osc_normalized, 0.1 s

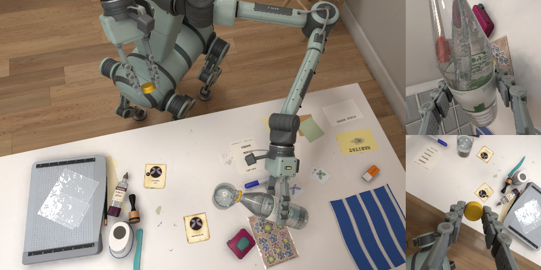R 413 264 269, 30 43 -85, 89 -45 9, 30. L 474 690 71, 77 41 -48, -34 -38 -86, 59. Camera 654 531 810, -34 -15 -93, -51 86 5

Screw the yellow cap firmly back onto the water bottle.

[0.000, 0.000, 0.000, 0.000, 0.000, 0.000, 0.65, 0.002, -0.012, -0.005, -0.068, -0.014, 0.000, 0.07]
